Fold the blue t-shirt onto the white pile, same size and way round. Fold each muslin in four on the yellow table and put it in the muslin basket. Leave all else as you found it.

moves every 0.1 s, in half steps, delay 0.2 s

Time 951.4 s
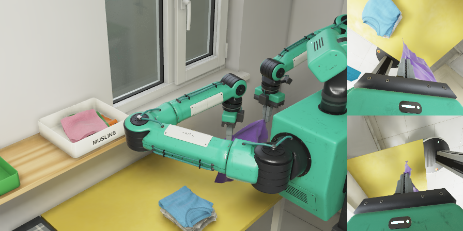C529 R591714621499600500567500426002e670636664 L550713585500600500528500596002e476672532

hold
hold
hold
hold
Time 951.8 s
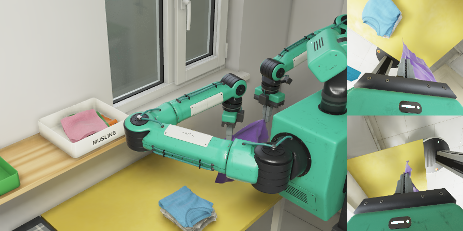C529 R591714621499600500567500426002e670636664 L550713585500600500528500596002e476672532

hold
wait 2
R502506499 L501508497498496501500
R500516500 L501516497500494500500
R498522501e487504502 L499522498500494500500
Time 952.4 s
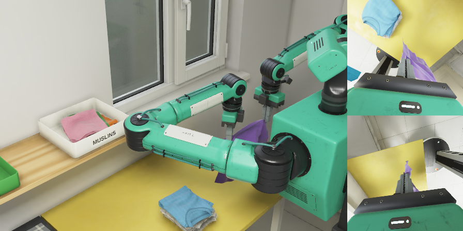C529 R591714621499600500567500426002e670636664 L550713585500600500528500596002e476672532

R498524501502498499500 L498524497500494500500
R497524502 L498526497500492500500
R497524502 L499526498501492502500
R495526503 L499526498500490500500
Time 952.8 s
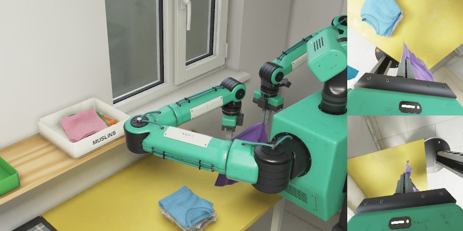C529 R590719622500600500568500427002e668637665 L550718585501600500524500597002e475675532

R495528506500498500500 L499528498500490500500
R491528508499498498500 L496528501498490501500
R490526510499498498500 L493528505497490499500e498508497
R489526512499498498500e485514506 L491528508497490499500e499512496
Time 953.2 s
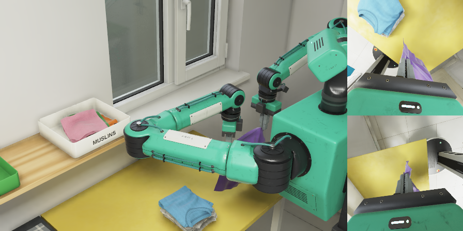C529 R589725623500600500569500427002e665640667 L550724586501600500517500599002e475679531

R486528515499498498500e480512506 L490528510497490499500e499518496
R482528517499498498500e478514508 L486528512499490498500
R482530520498498497500e481520508 L483530514499488498500
R480528521498498497500e480518506 L483530514496488498500
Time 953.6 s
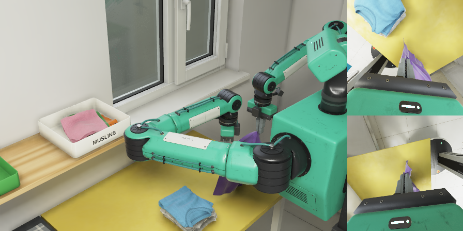C529 R586731626501600498570498428002e662643668 L548730588501600498510502600002e475681531

R480528521497498499500e478518503 L482530517496488498500
R479528522499498498500 L482530517497488499500
R480530521499498498500 L483530514497488499500
R479530522499498498500 L481530515497486499500
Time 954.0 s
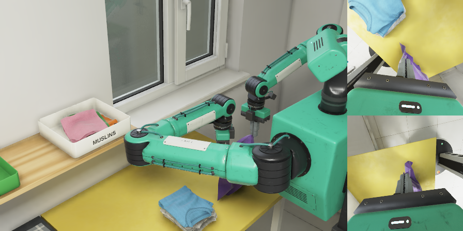C529 R582738631503600496571495429002e658647669 L544737592504600496501504600002e475685530

R480530524499498498500 L482530517497486499500
R480530524499498498500 L481530518497488499500
R480530524499498498500 L481530518497488499500
R477528523499498498500 L481530518497486499500
